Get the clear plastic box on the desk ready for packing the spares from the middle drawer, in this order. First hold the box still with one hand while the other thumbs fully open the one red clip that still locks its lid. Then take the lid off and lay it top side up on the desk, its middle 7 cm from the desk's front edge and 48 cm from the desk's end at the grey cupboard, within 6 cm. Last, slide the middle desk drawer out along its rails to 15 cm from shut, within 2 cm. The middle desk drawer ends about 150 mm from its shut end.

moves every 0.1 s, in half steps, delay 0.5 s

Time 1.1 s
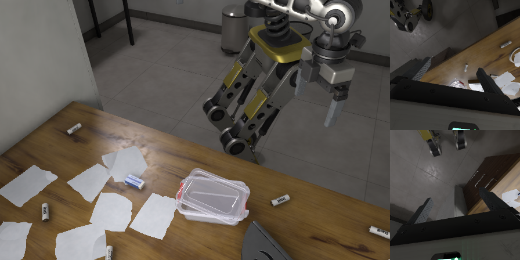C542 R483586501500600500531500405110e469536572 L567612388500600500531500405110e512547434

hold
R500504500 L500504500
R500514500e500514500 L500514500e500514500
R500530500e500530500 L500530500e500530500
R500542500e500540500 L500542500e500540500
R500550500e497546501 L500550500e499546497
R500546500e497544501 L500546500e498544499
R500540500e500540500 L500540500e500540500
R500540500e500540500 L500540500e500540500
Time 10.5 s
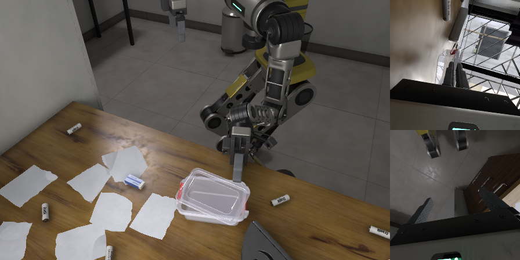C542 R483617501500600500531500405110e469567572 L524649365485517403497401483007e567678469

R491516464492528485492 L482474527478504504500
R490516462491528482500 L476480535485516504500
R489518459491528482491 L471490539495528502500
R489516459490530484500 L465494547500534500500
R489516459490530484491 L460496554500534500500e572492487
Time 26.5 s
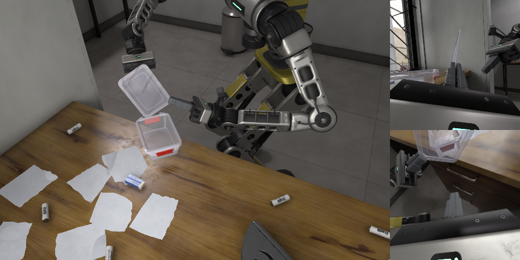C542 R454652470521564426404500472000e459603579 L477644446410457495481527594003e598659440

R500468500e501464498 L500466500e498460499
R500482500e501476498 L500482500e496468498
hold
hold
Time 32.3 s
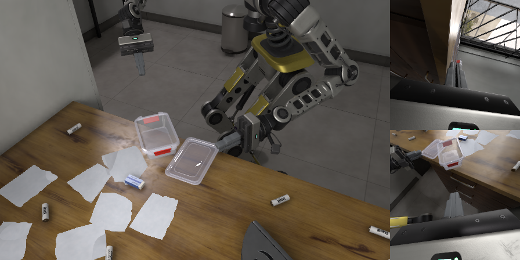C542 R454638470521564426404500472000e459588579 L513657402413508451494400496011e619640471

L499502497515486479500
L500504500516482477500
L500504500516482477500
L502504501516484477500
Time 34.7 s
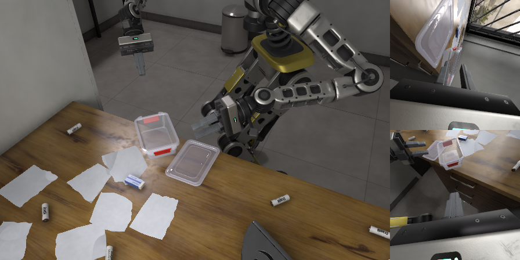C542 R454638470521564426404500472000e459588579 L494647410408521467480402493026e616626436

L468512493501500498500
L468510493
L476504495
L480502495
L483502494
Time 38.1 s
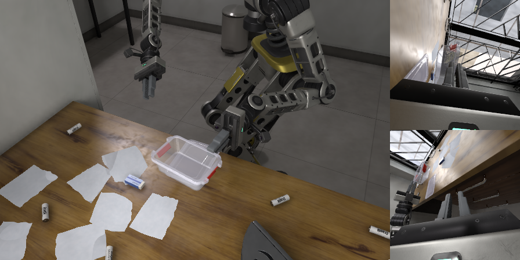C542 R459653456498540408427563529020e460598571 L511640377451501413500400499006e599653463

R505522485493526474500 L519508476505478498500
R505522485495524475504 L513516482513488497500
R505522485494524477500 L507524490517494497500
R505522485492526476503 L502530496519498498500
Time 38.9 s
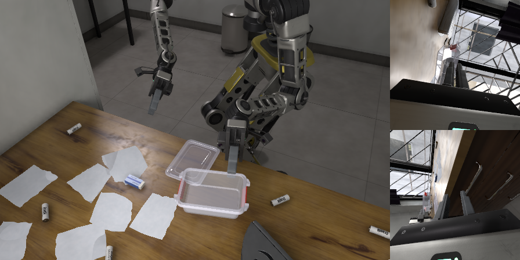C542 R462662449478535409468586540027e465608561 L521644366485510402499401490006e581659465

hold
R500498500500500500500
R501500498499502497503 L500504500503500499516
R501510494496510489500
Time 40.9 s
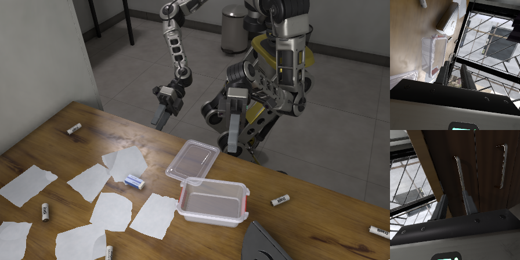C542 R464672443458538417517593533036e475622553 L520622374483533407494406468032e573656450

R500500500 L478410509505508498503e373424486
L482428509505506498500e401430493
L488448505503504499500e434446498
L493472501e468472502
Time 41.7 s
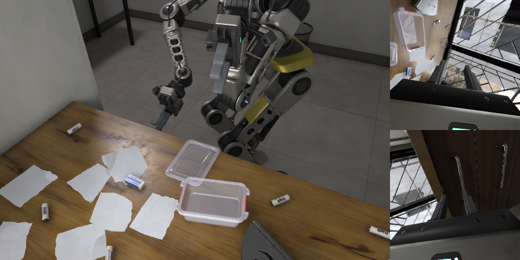C542 R464672443458538417517593533036e475623553 L510584378473542413488409460044e525633437

R500506500e496500498 L500506500e500506500
R500516500e496510498 L500516500e500516500
R500526500e498524499 L500526500e500526500
R500534500e500536500 L500534500e500534500
R500542500e502544501 L500544500e501542503
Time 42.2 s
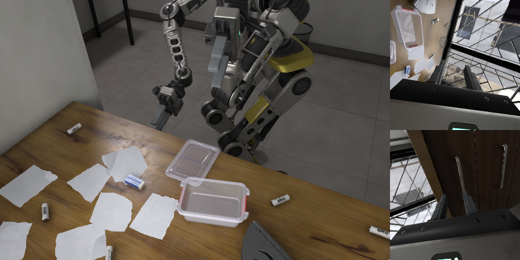C542 R464672443458538417517593534036e475622553 L510584378474542413488409459044e523632437

R500552500e504548500 L500552500e504550506
R500550500e504546500 L500550500e504548506
R500544500e502542501 L501542498e502542501
R500540500e500540500 L501540498e500540500
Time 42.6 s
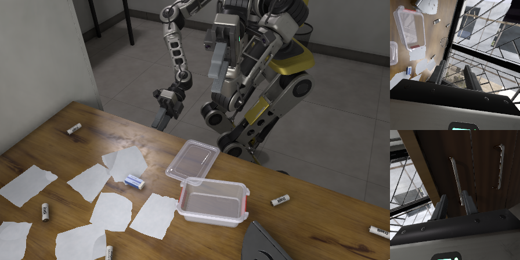C542 R464679443458538417517593534036e474627553 L510591378474542413488409460044e523638437

R500538500e497538501 L500538500e499538497
R500538500e497540501 L500538500e499538497
R500542500e500542500 L500540500e500540500
R500540500e500540500 L500540500e500540500
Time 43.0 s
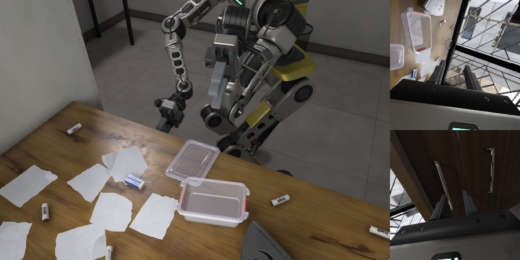C542 R464689443458538417517593533036e475637553 L510600378473542413488409459044e524648439

R500540500e500540500 L500540500e500540500
R500542500e500542500 L500542500e500540500
R500544500e500542500 L500542500e500542500
R500540500e500542500 L500542500e500540500
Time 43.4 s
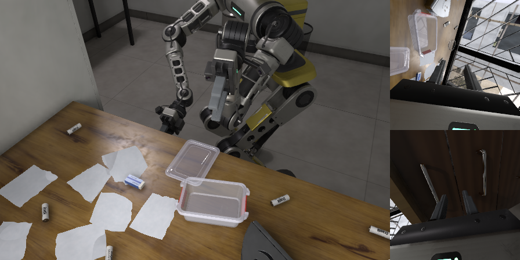C542 R464699443458538417517593534036e475646553 L510610378474542413488409459044e524657438

R500538500e499540502 L500540500e498540499
R502540501e500540500 L500540500e498540499
R500540500e500540500 L500540500e500540500
R500538500e500538500 L500538500e501538498
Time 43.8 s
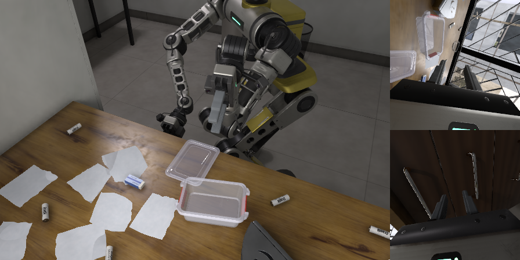C542 R464708443458538417517593534036e475656553 L510619378474542413488409459044e524666438

R500540500e500538500 L500538500e500538500
R500538500e500538500 L500538500e498538499
R500532500e496536500 L500532500e496532494
R500522500e493526501 L500522500e496524491
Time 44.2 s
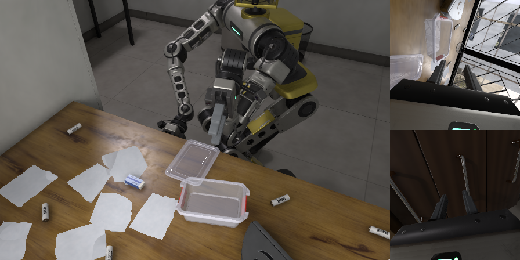C542 R464716443458538417517593533036e475665553 L510627378474542413488409460044e524675438

R500512500e497514501 L500512500e498512495
hold
hold
hold
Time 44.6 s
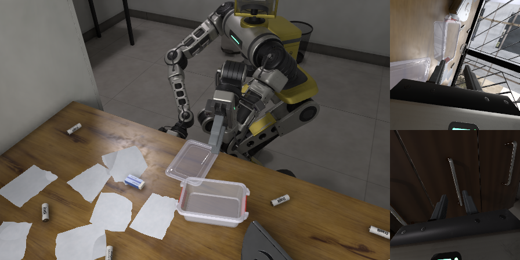C542 R464724443458538417517593533036e475673553 L510635378474542413488409460044e524683438

hold
R497500496
R490504484
R482510469
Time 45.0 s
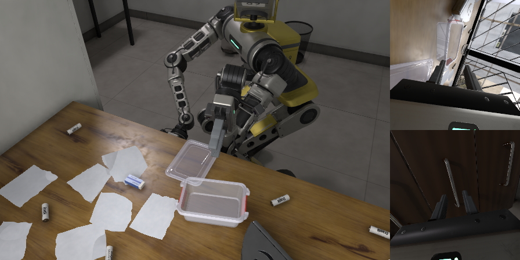C542 R464725443458538417517593534036e474674553 L510637378474542413488409460044e523685437

R480512463
R481510466
R486510470
R487510476
R487510478
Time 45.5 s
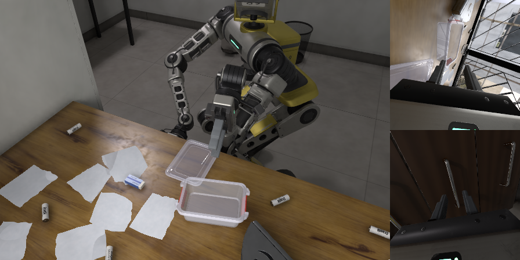C542 R462726439458538417517593534036e476675550 L510637378474542413488409460044e523685437

R488510479
R496506487
R499502497
hold
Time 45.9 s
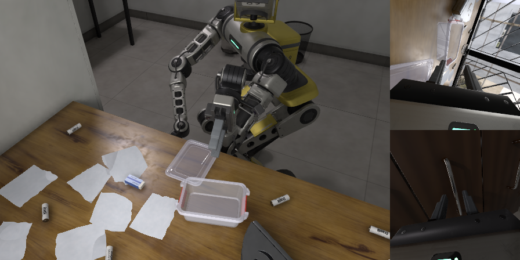C542 R459728433458538417517593533036e481676543 L510637378474542413488409459044e523685437

hold
R500500500500500500464
hold
hold
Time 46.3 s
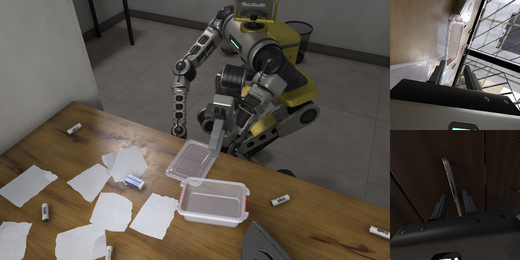C542 R457730429458538417517593533036e485677539 L510637378474542413488409460044e523685437

hold
hold
hold
R509498518
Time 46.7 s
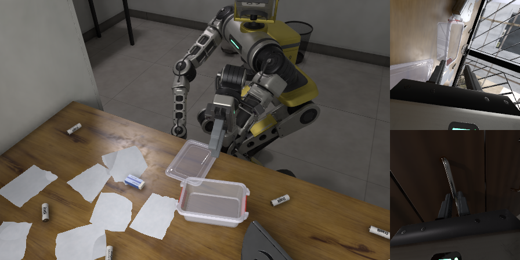C542 R457730430458538417517593534010e485677540 L510637378474542413488409459044e523685437

R521498539
R530498560
R535498569e462502566
R537498574e467502566
R538498575e474504565
R538498572
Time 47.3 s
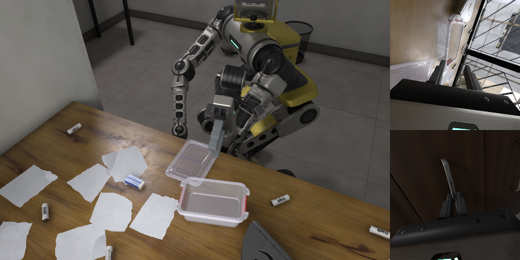C542 R459730434458538417517593534010e481677544 L510637378474542413488409459044e523685437

R534498566
R529498555
R520498541
R511498523
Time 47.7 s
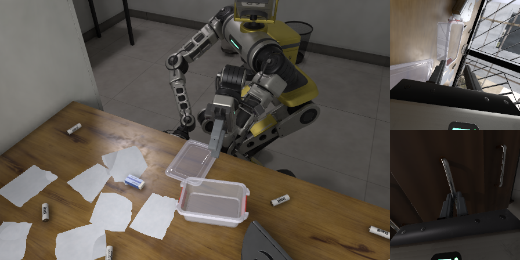C542 R468730452458538418517593534010e474678558 L510637378474542413488409460044e523685437

hold
hold
hold
R499498502500498500526
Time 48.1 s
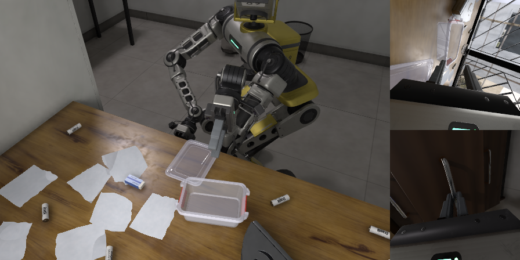C542 R474730462458538418517593534010e472680569 L510637378474542413488409460044e523685437

hold
hold
hold
R506498510
R514490525
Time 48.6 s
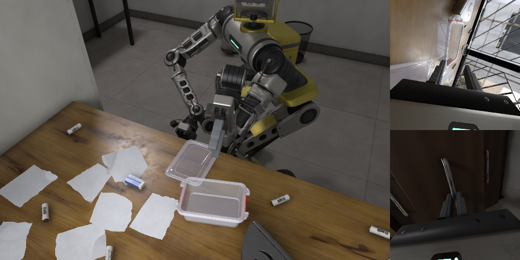C542 R474729463458538417517593534035e472680569 L510637378474542413488409460044e523685437

R523482543500500500519
R529474555e490490542
R529474555498500499516e490490542
R522478545
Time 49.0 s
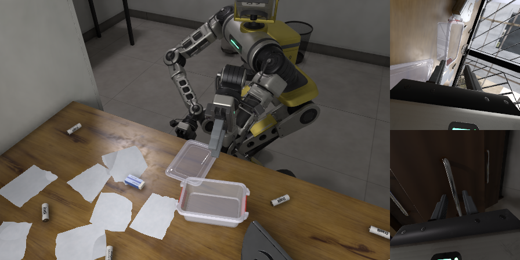C542 R475729465459538417517593534036e472680571 L510637378474542413488409459044e523685437

R515486528
R506494510 L500498500
hold
hold
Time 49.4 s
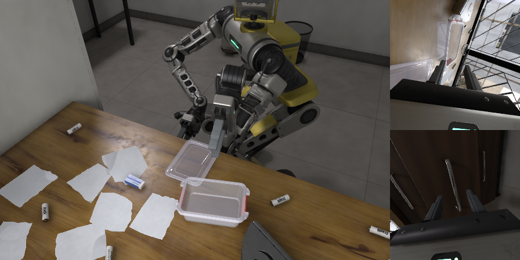C542 R480724475459538417517593534066e470678579 L510637378474542413488409460044e523685437

R500500500
hold
hold
hold
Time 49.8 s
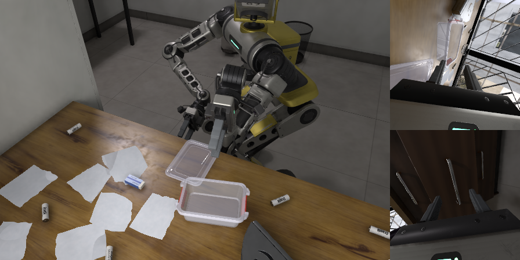C542 R482723479459537417517593533066e469678582 L510637378474542413488409459044e523685437

hold
hold
hold
hold
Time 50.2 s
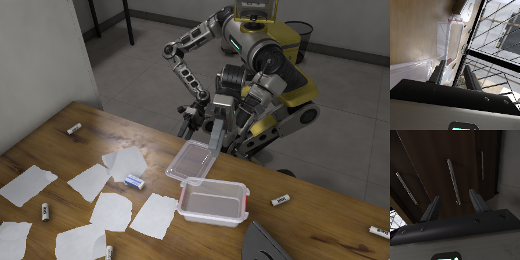C542 R482723479459537417517593533066e469678582 L510637378474542413488409459044e523685437

hold
hold
hold
hold
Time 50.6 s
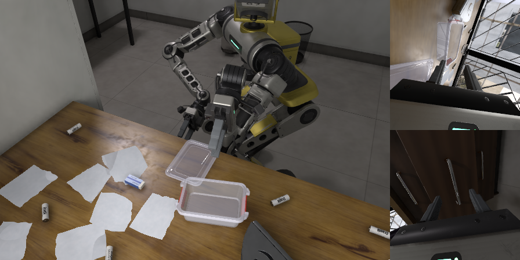C542 R482723479459537417517593533066e469678582 L510637378474542413488409460044e523685437

done
